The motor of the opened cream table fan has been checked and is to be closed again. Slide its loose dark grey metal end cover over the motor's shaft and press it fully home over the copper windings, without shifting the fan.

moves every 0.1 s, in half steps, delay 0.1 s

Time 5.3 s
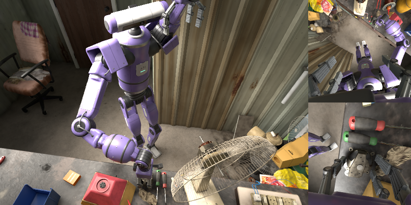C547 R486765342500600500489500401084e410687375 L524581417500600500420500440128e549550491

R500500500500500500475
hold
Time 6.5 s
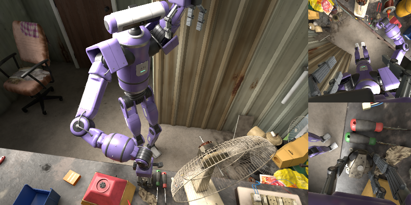C547 R486760342500600499489499401072e410685375 L526584413500600498424499435127e550551490

R516432508478494498500 L523540444491474504460
R522428512468492496500 L525540447491474502460e503506482
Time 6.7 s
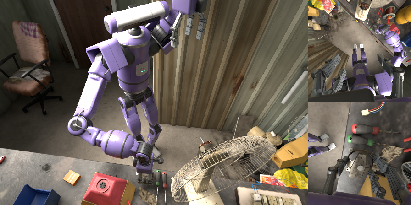C547 R488751343501599490490490401072e407682373 L529589405498600495433495426088e552552486

R525430515464492495500 L525540447491474502460e501506482
R528432518466492497500 L521538445489474501460e503508480
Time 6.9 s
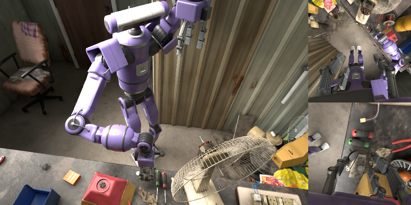C547 R491743345504597476493476403072e405679373 L531594399499600492441493420088e551553484

R534436521466492497500 L523542446491474502460e504510478
R538436520464492497500 L525542447491476502460e501508480
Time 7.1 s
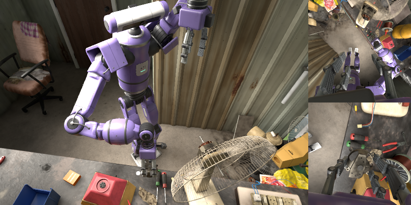C547 R494735347506593463496463407072e406679372 L534598393499599489449490415060e552554481

R538440522464492497500 L525542447491474502460
R542436521464490497500 L520540447489474501460
